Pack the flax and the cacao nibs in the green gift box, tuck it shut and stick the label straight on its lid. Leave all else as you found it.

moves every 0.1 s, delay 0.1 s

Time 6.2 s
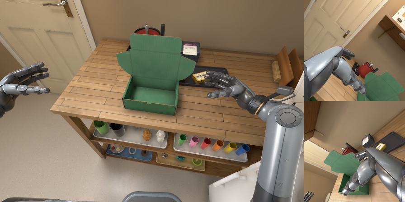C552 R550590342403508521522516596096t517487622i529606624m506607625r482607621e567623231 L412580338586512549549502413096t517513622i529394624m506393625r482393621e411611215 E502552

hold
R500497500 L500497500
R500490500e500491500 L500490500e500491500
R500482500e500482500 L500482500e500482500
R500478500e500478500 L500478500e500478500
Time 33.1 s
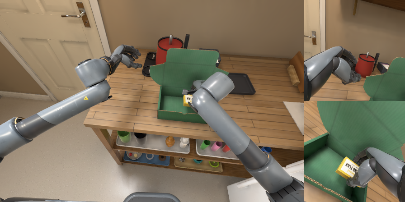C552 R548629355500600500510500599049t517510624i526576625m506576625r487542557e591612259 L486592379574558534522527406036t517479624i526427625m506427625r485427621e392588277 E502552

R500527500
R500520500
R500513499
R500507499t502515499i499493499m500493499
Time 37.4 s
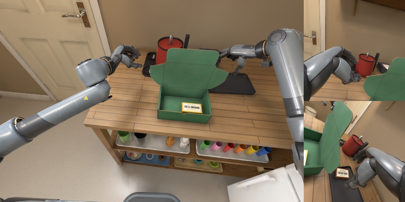C552 R584609387491598516429482569073t517502624i528591625m506592625r487540567e603591279 L486592379574558534522527406036t517479624i526427625m506427625r485427621e392588277 E502552

R497541527503482491500
R497537524501485494500
R497530521500489496500
R498520515500493497500
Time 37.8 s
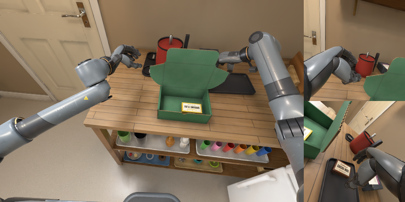C552 R583625398497599517414489549073t517502624i528591625m506592625r487540567e595585292 L486592379574558534522527406036t517479624i526427625m506427625r485427621e392588277 E502552

R499511510500496498500
R500505504
R499501501500500499500
R500500500
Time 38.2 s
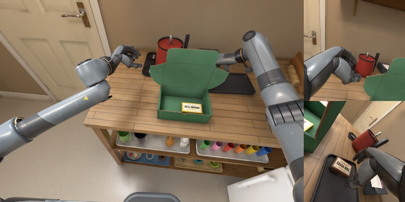C552 R583629402498599516411491544073t517502624i528591625m506592625r487540567e588579300 L486592379574558534522527406036t517479624i526427625m506427625r485427621e393588277 E502552

hold
R500500500
R499503500
R497507500500499499500
R494513501500498499500
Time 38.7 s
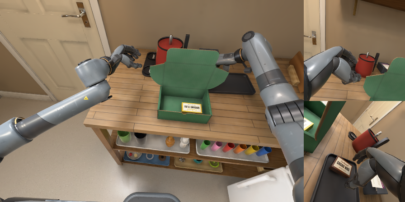C552 R583630402499599517411491544073t517502624i528591625m506592625r487540567e588579300 L486592379574558534522527406036t517479624i526427625m506427625r485427621e392588277 E502552

R492518501500497499500
R492519501501497499500
R495517501
R498515500500500499500
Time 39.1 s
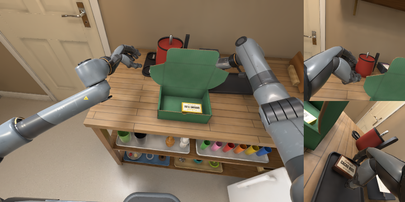C552 R580638402499598517409492541073t517502624i528591625m506592625r487540567e585579302 L486592379574558534522527406036t517479624i526427625m506427625r485427621e393588277 E502552

R500513500
R500509500
R500506500
R500504500
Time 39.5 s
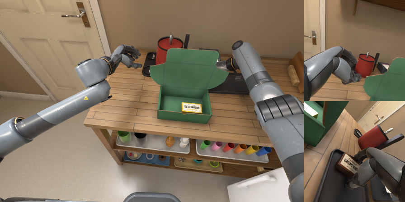C552 R580642402500599517409493541073t517502624i528591625m506592625r487540567e582578304 L486592379574558534522527406036t517479624i526427625m506427625r485427621e392588277 E502552

hold
Rm500499500r500500499
Rt500508500i500497500m500496499r500500498
Rt500515500i500493500m500492499r500500497
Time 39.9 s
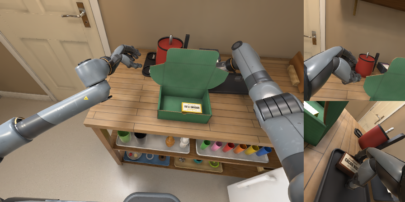C552 R580643402500599517409493541073t517502624i528591625m506591625r487540567e581578305 L486592379574558534522527406036t517479624i526427625m506427625r485427621e392588277 E502552

Rt501519500i499491500m500491499r500500497
Rt501518499i499490500m500490500r500500497
Rt501515498i499490499m500490499r500500497
Rt501515497i499489499m500489499r500500497
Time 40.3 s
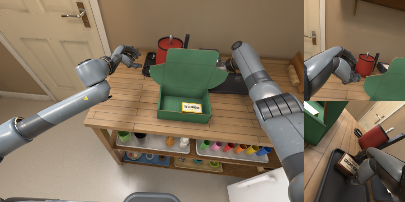C552 R580643402501599517409494541050t517516624i527583625m506582624r487540562e581578305 L486592379574558534522527406036t517479624i526427625m506427625r485427621e392588277 E502552

Rt501516497i499489499m500489498r500500497
Rt501517497r500500497
R501498499
R502494498501501500500r500501498
R506488494502504500500
